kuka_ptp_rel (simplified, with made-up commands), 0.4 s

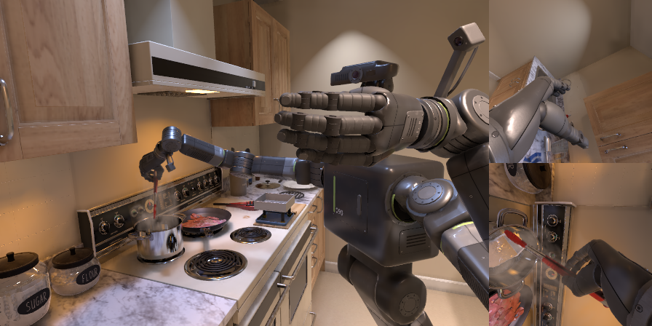R joints 89 50 -62 68 32 -91 -8, 580 -541 328, -16 -69 -70, 99 -10 -12, 6, tips 16 33 123, 21 54 125, 4 53 123, -13 50 120, -27 50 108. L joints 47 63 18 132 50 -82 131, 395 371 578, 83 -53 17, -55 -83 11, 96, tips 15 12 123, 21 -106 124, 4 -106 125, -13 -107 122, -28 -104 102. Torso joints 392. Base. Camera 550 687 567, -26 -95 -16, -96 27 -4

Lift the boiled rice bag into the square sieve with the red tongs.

R: GRIP(0.0)
